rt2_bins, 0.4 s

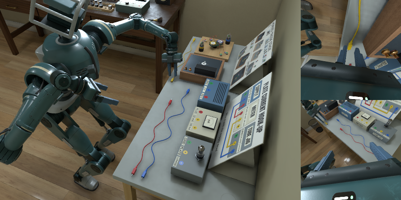R 338 -173 269, 53 56 -63, 78 -61 12, 110. L 442 333 40, 21 -36 -91, 98 7 19, 23. Base. Camera 797 -803 964, -29 66 -69, 92 39 -2

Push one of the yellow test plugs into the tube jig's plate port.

0 128 128 128 128 128 128 0 129 123 123 128 128 121 201 128 128 128
